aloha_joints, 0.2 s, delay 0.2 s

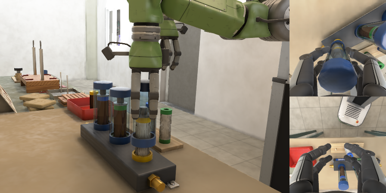R joints -10 -52 91 79 108 161 8, 365 -147 223, 0 0 -100, -34 94 0, 33, tips 18 -24 146, 18 24 146, -18 24 146, -18 -24 147. L joints -3 -16 74 47 50 -134 131, 500 173 153, -1 0 -100, -20 -98 0, 35, tips 19 25 145, 18 -26 145, -18 -26 145, -18 26 145. Torso joints 813. Base. Camera 617 707 300, -21 -95 -21, -98 21 3
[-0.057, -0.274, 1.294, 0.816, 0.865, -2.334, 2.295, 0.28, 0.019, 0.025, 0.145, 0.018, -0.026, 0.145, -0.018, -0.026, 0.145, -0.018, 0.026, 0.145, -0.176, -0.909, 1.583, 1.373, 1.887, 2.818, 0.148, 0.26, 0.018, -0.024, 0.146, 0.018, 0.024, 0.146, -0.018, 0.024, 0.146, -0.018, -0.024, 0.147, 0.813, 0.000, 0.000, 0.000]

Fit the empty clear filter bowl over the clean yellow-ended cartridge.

[-0.057, -0.267, 1.217, 0.836, 0.802, -2.241, 2.232, 0.16, 0.017, -0.013, 0.126, 0.021, 0.029, 0.105, -0.015, 0.029, 0.106, -0.015, -0.028, 0.107, -0.176, -0.909, 1.583, 1.373, 1.887, 2.818, 0.148, 0.26, 0.018, -0.024, 0.146, 0.018, 0.024, 0.146, -0.018, 0.025, 0.146, -0.018, -0.024, 0.147, 0.813, 0.000, 0.000, 0.000]
